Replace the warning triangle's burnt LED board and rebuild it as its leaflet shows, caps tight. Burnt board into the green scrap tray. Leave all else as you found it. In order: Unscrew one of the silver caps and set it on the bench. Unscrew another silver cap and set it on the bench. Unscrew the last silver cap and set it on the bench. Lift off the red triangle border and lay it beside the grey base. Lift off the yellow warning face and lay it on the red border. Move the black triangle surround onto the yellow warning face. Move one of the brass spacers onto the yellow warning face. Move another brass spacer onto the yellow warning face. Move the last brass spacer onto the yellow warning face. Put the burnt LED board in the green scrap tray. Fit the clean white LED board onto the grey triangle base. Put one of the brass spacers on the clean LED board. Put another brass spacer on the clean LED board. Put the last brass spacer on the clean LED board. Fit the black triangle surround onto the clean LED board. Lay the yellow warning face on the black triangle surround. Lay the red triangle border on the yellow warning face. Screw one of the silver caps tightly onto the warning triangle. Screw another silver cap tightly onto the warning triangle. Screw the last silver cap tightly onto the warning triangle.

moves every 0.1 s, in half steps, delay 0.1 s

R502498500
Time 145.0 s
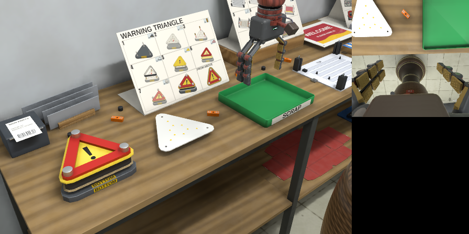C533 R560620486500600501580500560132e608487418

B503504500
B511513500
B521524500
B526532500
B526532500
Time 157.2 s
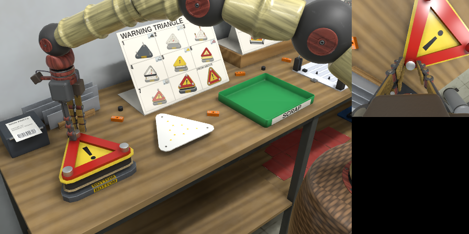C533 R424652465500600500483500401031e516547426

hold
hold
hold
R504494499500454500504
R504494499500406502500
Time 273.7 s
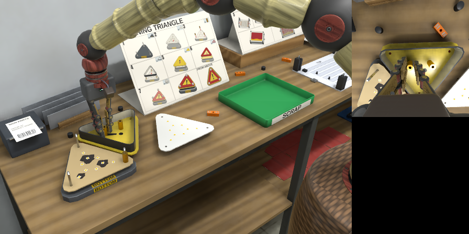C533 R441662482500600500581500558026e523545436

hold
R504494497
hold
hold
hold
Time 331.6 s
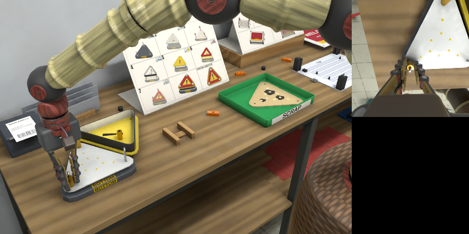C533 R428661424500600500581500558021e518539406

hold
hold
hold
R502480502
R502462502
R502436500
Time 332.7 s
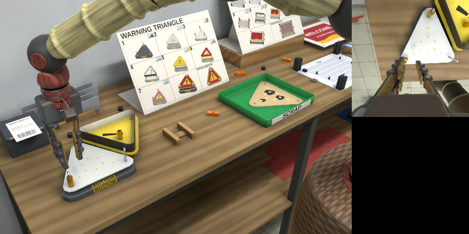C533 R432644432500600500581500558030e524528409

R549496597
R549494597
R551496597
R549496597
R549496597
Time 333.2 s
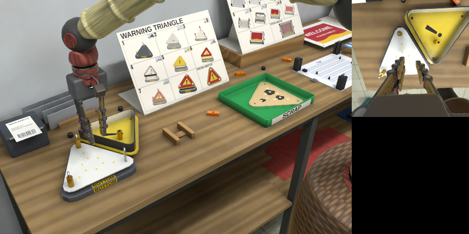C533 R443644455500600499581501558030e530526419

R548498593
R542510580
R533524561
R520532533
R508528513
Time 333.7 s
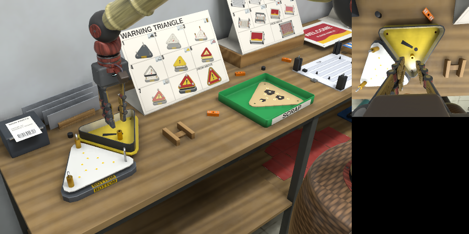C533 R454649476500600499581500558030e534528431

R504516501
hold
hold
hold
R502510500
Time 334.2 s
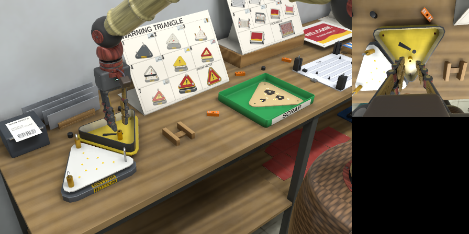C533 R454651476500600500581500558030e534529431

R502522500
R502536500
R502538500
R504536499
R504524499500500502470
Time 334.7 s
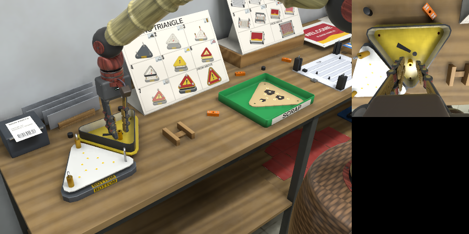C533 R454660476500600500581500558030e531534432

R504512499
R504504499
hold
R502496500
hold
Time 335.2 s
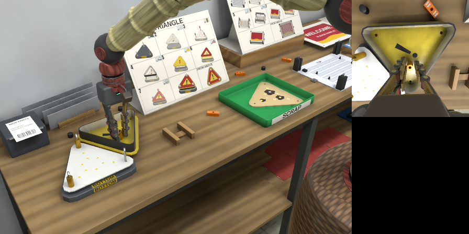C533 R454663476500600500581500558014e531535433

hold
R502480500
R502460500
R502430500
R505414493
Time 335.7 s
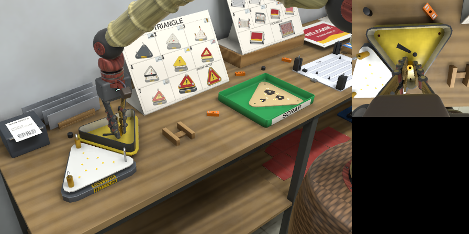C533 R454656476499600500581500558013e533531432

R510418474
R516442449
R523466421
R526482402
R525492407
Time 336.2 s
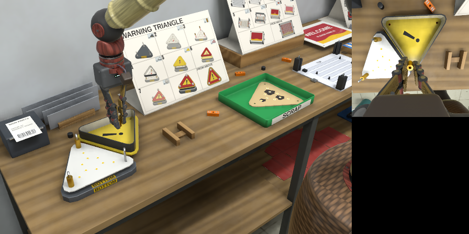C533 R457643461499600501581500558013e539518422

R521498423
R515512455
R509522480
R503516495
hold
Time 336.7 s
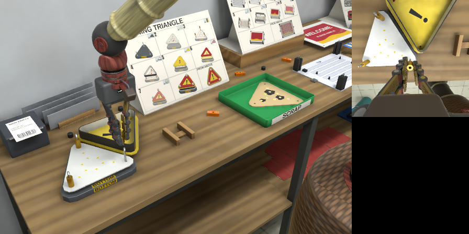C533 R460646450500600500581500558013e540516417

hold
hold
hold
hold
R504498497
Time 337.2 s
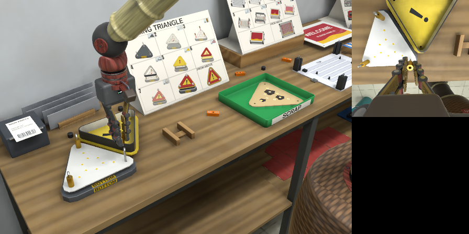C533 R460646450500600500581500558013e540516417

R507500495
R509502492
R511502492
R509502492
R507504495
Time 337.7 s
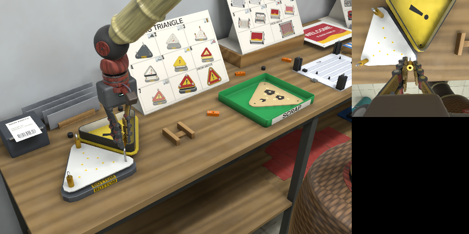C533 R461648448500600500581500558013e540516416

R506504497
R504506499
R502506500
R502506500
R504506499
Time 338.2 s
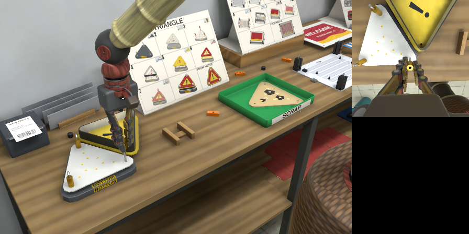C533 R462650448500600500581500558013e539517416

R504506499
R504506499
R502502500
hold
hold
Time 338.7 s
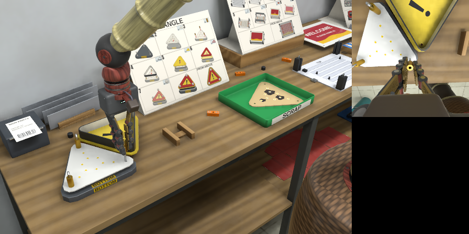C533 R462652448500600500581500558013e539518417

R504506499
R504518499
R502530500
R502532500
R504526499
R504518499502500500517
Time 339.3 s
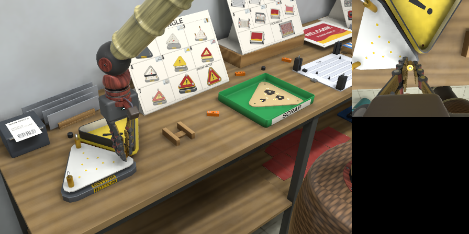C533 R462659448500600500581500558013e536522418

R504508499
hold
hold
hold
R502498500
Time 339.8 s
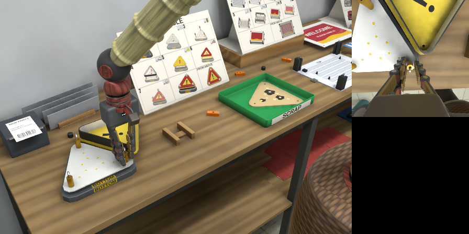C533 R462661448500600501581499558029e535523418

hold
hold
hold
R504478499
R504458499
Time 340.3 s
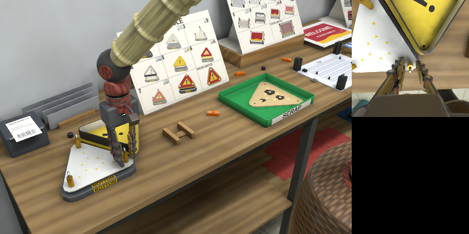C533 R461662448500600501581499558030e535523418

R502432502
R503420504500502500494
R503428520500508500500
R504452538498514500500
R506478560498524500500
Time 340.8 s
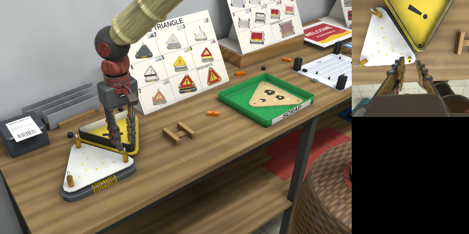C533 R462645450500600501583500555030e541515417

R505490576500532500500
R508498586502536500500
R509496588502536500500
R511496587500536500500
R510498582500534500500
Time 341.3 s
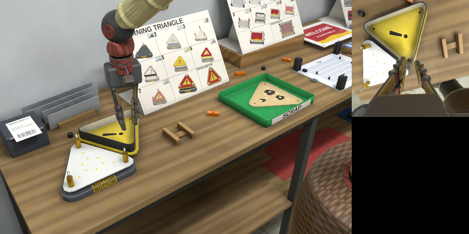C533 R463644471500600500596500529024e541519428

R507516566502528500500
R504530546502520502500
R506538521
R503530508
R504516499502500500500
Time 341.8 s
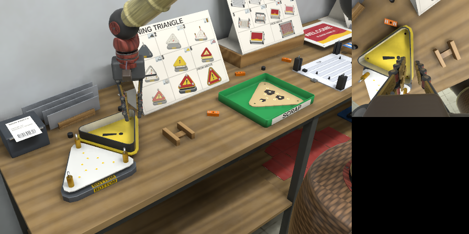C533 R465651484500600500599500511024e539526435

hold
hold
R502496500
R502498500
R502508500
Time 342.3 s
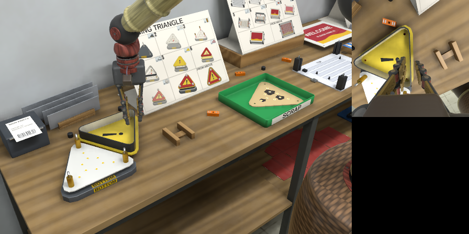C533 R465652484500600500599500510024e539526435

R504518499500502502500
R504530499
R502534500
R504532499
R502522500500500500476
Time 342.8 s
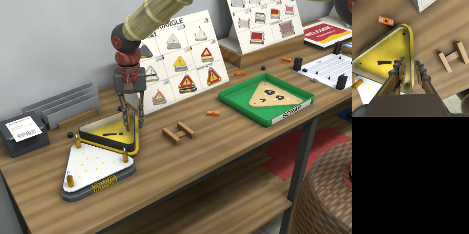C533 R465660484500600500600500510024e537530436

R504510499
R504502499
hold
hold
R502496500
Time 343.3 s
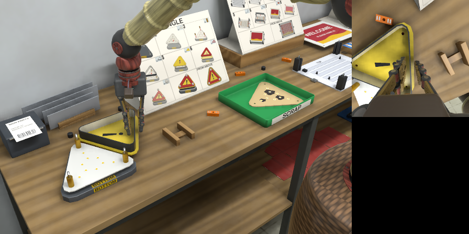C533 R465662484500600500600500510018e536532437

hold
hold
hold
hold
hold
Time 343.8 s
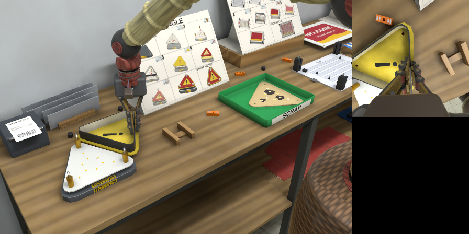C533 R465662485500600500600500510002e536532437

R502484500
R502470500
R502446500
R504432497
R504436499
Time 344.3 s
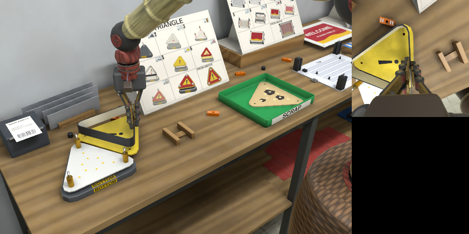C533 R465653484500600501600500510002e539526435

R504454499
R502476500
R500488500
hold
hold
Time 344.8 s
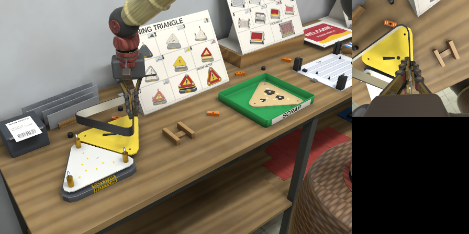C533 R465648484500600500600500510002e540524434

R501482496500496502500
R496472490500490502500
R484472478500472500500
R471484462500454500500
R456492445500434500500
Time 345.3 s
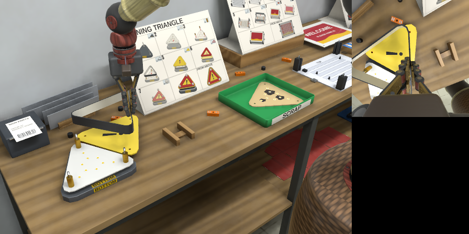C533 R461644480500600500596500528002e539522431

R448494430498418500500
R445494426498412502500
R448492432498416502500
R458496444498432502500
R469504459498450502500
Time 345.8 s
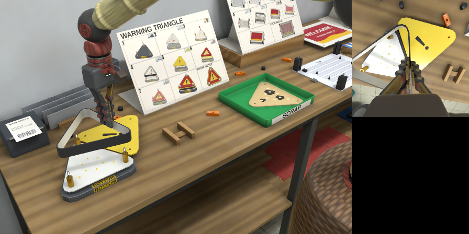C533 R447643463500600500553500585002e532525424

R482514477500470502500
R496522489500486502500
R504514497
R504500499
hold
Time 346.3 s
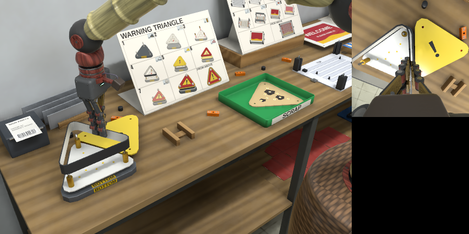C533 R444647460499600500541500591002e530527423

R504496499
R502500500
R502512500
R504528499
R504546499498500500500
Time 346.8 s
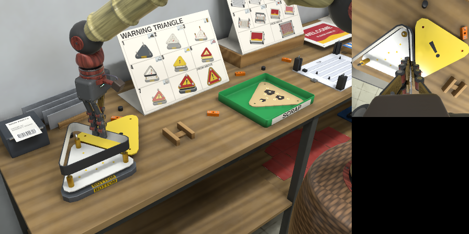C533 R444650460499600500541500591002e529529423

R504554499
R504546499
R504528499502500502518
R504510499
R504500499
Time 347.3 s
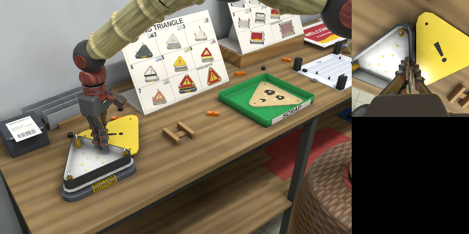C533 R444661460499600500541500591003e526535424

hold
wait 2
R502496500
hold
hold
R502480500500502502500
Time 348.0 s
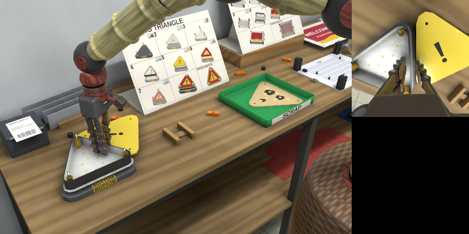C533 R444661460499600500541500591024e526535424

R502462500501504506500
R504434501504506511500
R511422504507512515494
R516426513511520527500
R524448520512526536500
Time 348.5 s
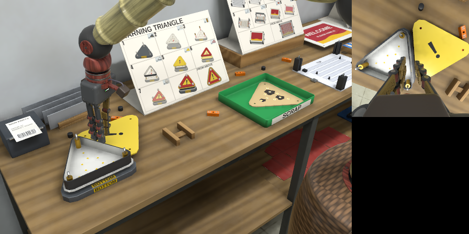C533 R445647461487599506549502587024e536521421

R531472525513528542500
R533488529512528545500
R536498530512528545500
R534496531512528545500
R533494529510528547500
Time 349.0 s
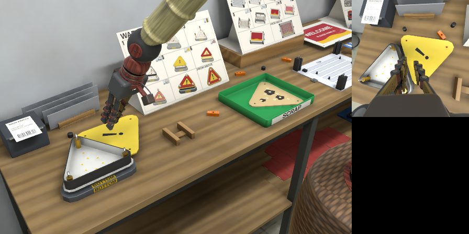C533 R453644469453585524567516573018e552511417

R536494530508526547500
R543496535500524547500
R543496537489522544500
R542496533473516535500
R538498530462510525500
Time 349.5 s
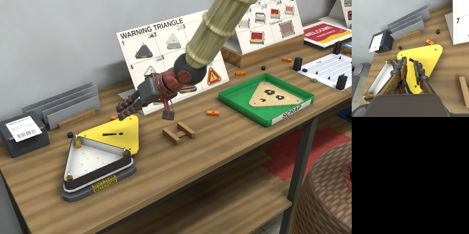C533 R463643477430564533569546556018e560512421

R538500530454506518500
R540502530448504517500
R539516528446504517500
R536538522444502518500
R525560516450500517500
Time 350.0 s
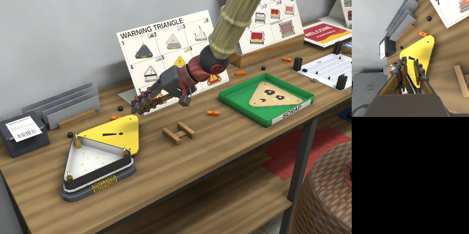C533 R472647484421561507560576525018e562514441

R514570510460500513500
R506564501471500509500
R504544497481500507500
R504522499490500504500
R504508499
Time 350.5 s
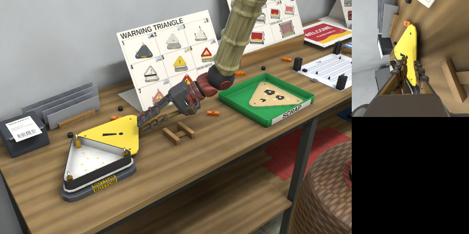C533 R474661485416554492554584505018e559528455

hold
hold
hold
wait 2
R500496502
hold
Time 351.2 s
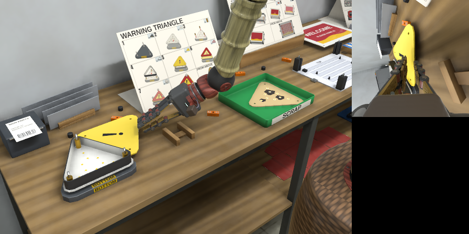C533 R474661485416554493554584505018e559529455

hold
hold
R498508498
R493520497
R489526496498500500500
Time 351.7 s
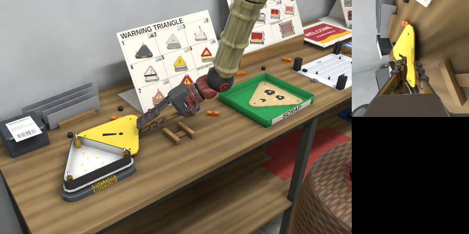C533 R473664485416554493554584505018e557531456

R486522498498500502500
R483512497
R485500496501500504500
R491484497500500510500
R500472500498500514500
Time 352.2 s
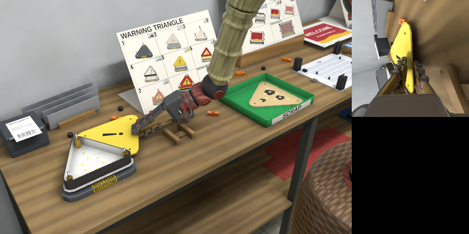C533 R468667485415552492552585505018e555535457

R504464501499502518500
R502460500498500523500
R500462498496500525500
R496462501496500527500
R498470500497500521500
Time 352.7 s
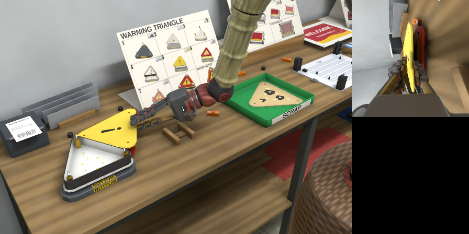C533 R468657485406533492533594503018e557537459

R500480498498500514500
R502488498499500508500
hold
hold
R502496500500500500482
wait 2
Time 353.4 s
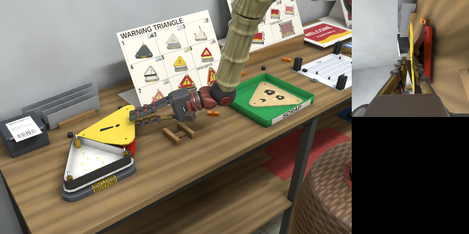C533 R467655484404527491527596502018e557539460

hold
hold
hold
hold
hold
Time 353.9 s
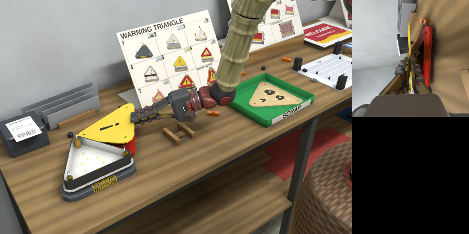C533 R467655484404527491527596502004e557539460

hold
hold
hold
hold
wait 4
R504478499
